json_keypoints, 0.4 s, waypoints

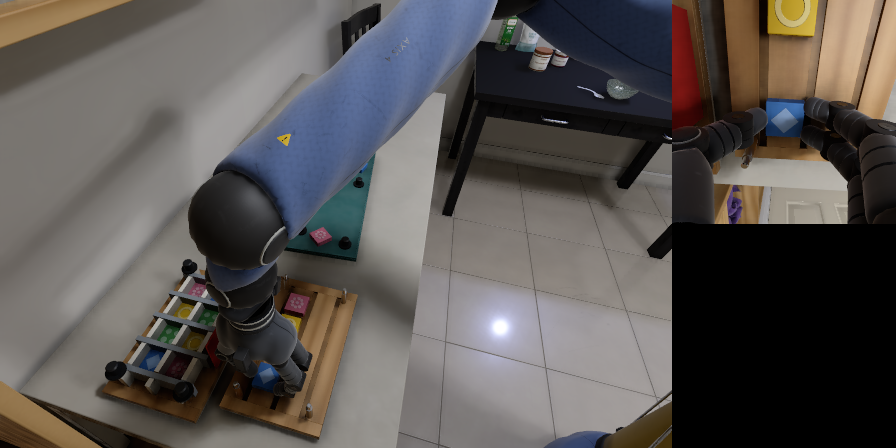R 457 -867 41, 0 -1 -100, -37 93 -1, 34, tips 0 -28 176, 15 28 178, -15 28 178. Base. Camera 598 -643 623, -58 -41 -70, -60 80 3
{"arm": {"points": [457.3, -866.0, 161.2, 466.7, -892.3, 41.5, 447.1, -842.3, 41.0], "thumb": [0.0, -27.8, 176.4], "index": [15.2, 28.3, 178.0], "middle": [-15.2, 28.4, 177.7]}, "base": [0.0, 0.0, 0.000]}

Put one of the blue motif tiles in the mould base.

{"arm": {"points": [457.9, -866.1, 161.8, 468.2, -894.9, 42.1, 446.7, -840.0, 41.5], "thumb": [0.0, -31.2, 176.7], "index": [15.2, 31.7, 178.1], "middle": [-15.2, 31.7, 177.8]}, "base": [0.0, -0.1, 0.000]}
